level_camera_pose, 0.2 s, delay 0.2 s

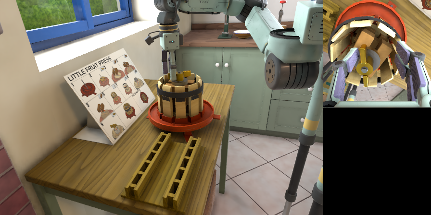R 14 277 820, -1 100 0, -18 0 98, 69. Base. Camera 1259, -3 46 89, 100 7 0
R504569455499600500482500598069 B500500500

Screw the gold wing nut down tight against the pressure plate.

R510569451499600500481500598045
